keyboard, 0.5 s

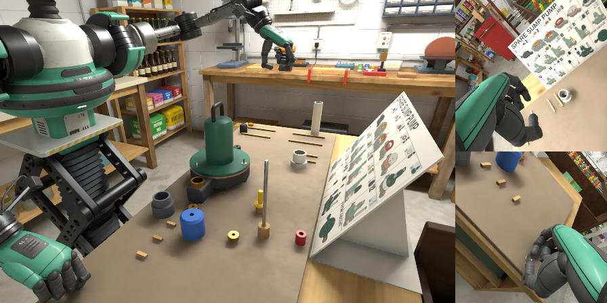R -309 427 318, 1 100 0, 98 -1 -17, 4, tips 18 33 106, 19 61 107, 6 43 71, -10 40 63, -21 39 56. L 151 129 837, 1 100 0, -86 0 50, 14, tips 17 -26 107, 18 -67 108, 6 -44 74, -10 -40 66, -21 -39 59. Base. Camera 1254, -1 43 90, 100 3 0

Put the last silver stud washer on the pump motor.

R> d1 r14 w1 x4 middle 0 0 -4 ring 0 1 -2 little -1 2 -3
